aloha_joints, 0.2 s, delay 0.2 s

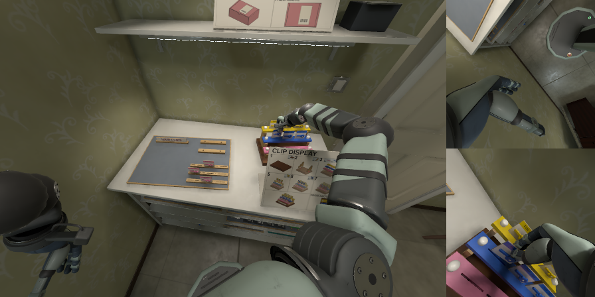R joints 121 62 28 65 27 -5 -54, 569 -591 180, 7 -4 -100, 91 -40 8, 0, tips 12 34 104, 20 43 106, 5 46 105, -9 36 47. L joints 162 23 41 133 70 -51 -32, 265 248 337, -71 44 -55, -62 0 79, 81, tips 13 10 103, 18 -89 104, 3 -90 105, -11 -90 102. Torso joints 826. Base. Head -26 47. Camera 126 -37 718, 61 -29 -73, -43 -90 0
[2.827, 0.409, 0.708, 2.328, 1.222, -0.884, -0.550, 1.00, 0.013, 0.010, 0.103, 0.018, -0.089, 0.104, 0.003, -0.090, 0.105, -0.011, -0.090, 0.102, 2.111, 1.076, 0.487, 1.128, 0.466, -0.085, -0.950, 0.00, 0.012, 0.034, 0.104, 0.020, 0.043, 0.106, 0.005, 0.046, 0.105, -0.009, 0.036, 0.047, 0.826, 0.000, 0.000, 0.000, -0.449, 0.821]

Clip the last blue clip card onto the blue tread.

[2.826, 0.409, 0.707, 2.328, 1.222, -0.883, -0.551, 1.00, 0.013, 0.010, 0.103, 0.018, -0.089, 0.104, 0.003, -0.089, 0.105, -0.011, -0.090, 0.102, 2.097, 1.053, 0.493, 1.124, 0.496, -0.064, -0.905, 0.00, 0.016, 0.044, 0.101, 0.019, 0.040, 0.104, 0.005, 0.042, 0.103, -0.009, 0.036, 0.047, 0.826, 0.000, 0.000, 0.000, -0.449, 0.821]
